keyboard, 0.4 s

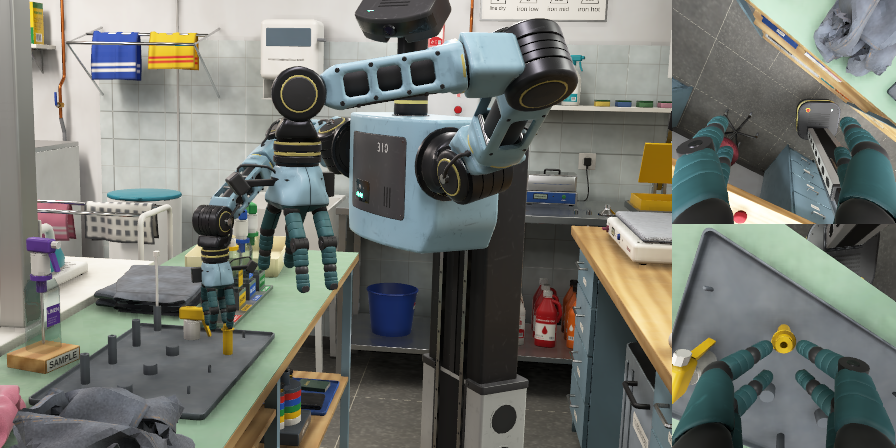R -244 518 1812, 5 100 2, 35 0 -94, 23, tips 19 -19 131, 19 21 131, -19 21 131, -19 -20 131. L -46 237 1069, 0 100 0, -43 0 90, 112, tips 19 66 131, 19 -66 131, -19 -66 131, -19 66 131. Base. Camera 599, 0 16 99, 100 -2 0

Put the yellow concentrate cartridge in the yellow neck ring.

R> f1 x12 thumb 0 -1 0
